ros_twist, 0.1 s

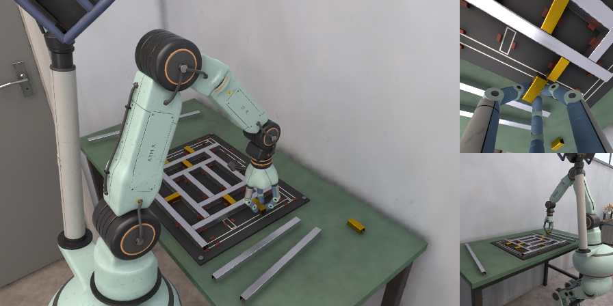R 358 -5 59, 1 0 -100, 100 -4 1, 19, tips 0 -22 148, 12 9 147, -12 9 147. Base. Camera -239 -674 844, 49 67 -56, 79 -61 -3

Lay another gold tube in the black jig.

twist: {linear: {x: -0.197, y: 0.092, z: -0.017}, angular: {x: -0.07, y: 0.01, z: 0.14}}
gripper: {position: 0.004}
thumb: {thumb_x: 0.000, thumb_y: 0.000, thumb_z: 0.000}
index: {index_x: 0.000, index_y: 0.000, index_z: 0.000}
middle: {middle_x: 0.000, middle_y: 0.000, middle_z: 0.000}
cmd_vel: {linear: {x: 0.000, y: 0.000}, angular: {z: 0.00}}
